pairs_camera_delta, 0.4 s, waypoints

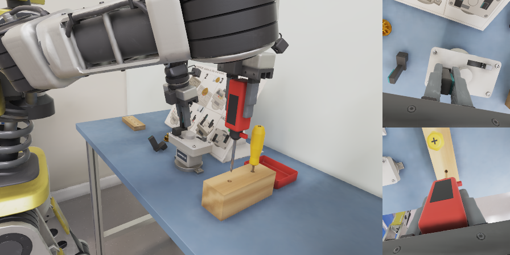R 103 -41 571, -6 93 35, 60 32 -73, 42. L -19 -18 827, 14 87 48, 60 31 -74, 14. Base. Camera 1256, 6 -94 -35

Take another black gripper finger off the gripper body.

R: position x=+0 y=-1 z=+0 rotation rx=-0.3 ry=-0.8 rz=-0.2 grip=-10 | L: position x=-1 y=-23 z=-9 rotation rx=-0.4 ry=-0.4 rz=+0.8 grip=-14 | base forward=-1 left=+0 turn_left=+0.0
